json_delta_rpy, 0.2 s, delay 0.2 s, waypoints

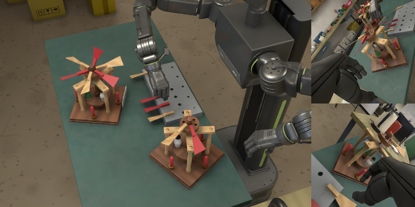R 405 16 153, 0 3 -100, -14 99 2, 13, tips 13 22 105, 13 57 105, 5 37 62, -8 34 55, -18 33 50. L 236 422 262, 0 0 -100, -82 58 0, 36, tips 12 -15 104, 18 -63 105, 3 -64 105, -10 -64 102, -23 -66 92. Base. Camera 739 935 1233, -21 -62 -75, -94 33 -1

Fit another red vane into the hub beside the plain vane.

{"right": {"position": {"x": -39.0, "y": -98.8, "z": -76.5}, "rotation": {"roll": -1.4, "pitch": 0.3, "yaw": -8.1}, "thumb": {"thumb_x": -0.2, "thumb_y": -0.1, "thumb_z": 0.0}, "index": {"index_x": -0.2, "index_y": 0.0, "index_z": 0.0}, "middle": {"middle_x": 0.0, "middle_y": -0.1, "middle_z": -0.6}, "ring": {"ring_x": 0.0, "ring_y": 0.1, "ring_z": 0.0}, "little": {"little_x": 0.9, "little_y": 0.8, "little_z": -1.2}}, "left": {"position": {"x": 0.1, "y": 0.3, "z": -0.2}, "rotation": {"roll": 0.1, "pitch": 0.0, "yaw": 0.0}, "grip": 0.45, "thumb": {"thumb_x": -0.2, "thumb_y": 0.2, "thumb_z": 0.1}, "index": {"index_x": 0.0, "index_y": 0.3, "index_z": 0.1}, "middle": {"middle_x": 0.0, "middle_y": -0.8, "middle_z": 0.4}, "ring": {"ring_x": 0.0, "ring_y": -0.6, "ring_z": 0.0}, "little": {"little_x": 0.1, "little_y": -1.0, "little_z": 0.0}}, "base": {"forward": 0.0, "left": -0.1, "turn_left": 0.0}}
